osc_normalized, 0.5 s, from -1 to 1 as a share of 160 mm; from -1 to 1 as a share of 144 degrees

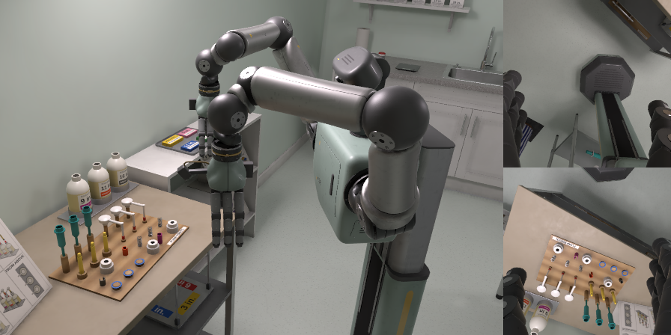R 440 -204 412, 0 0 -100, 0 100 0, 126, tips 0 -75 145, 23 74 147, 0 74 147, -23 74 147. L 425 235 420, 0 0 -100, 0 -100 0, 126, tips 0 76 145, 23 -74 147, 0 -74 147, -23 -74 147. Base. Camera 495 1043 940, -13 -89 -44, -99 12 5

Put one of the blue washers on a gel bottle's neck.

[0.000, -0.003, 0.000, 0.000, 0.000, 0.000, -1.00, 0.000, 0.000, 0.000, 0.000, 0.000, 0.000, 0.000, 0.000, 0.000, 0.000, 0.000, 0.000, 0.000, -0.003, 0.001, 0.000, 0.000, 0.000, -1.00, 0.000, 0.000, 0.000, 0.000, 0.000, 0.000, 0.000, 0.000, 0.000, 0.000, 0.000, 0.000, 0.082, -0.408, 0.126]
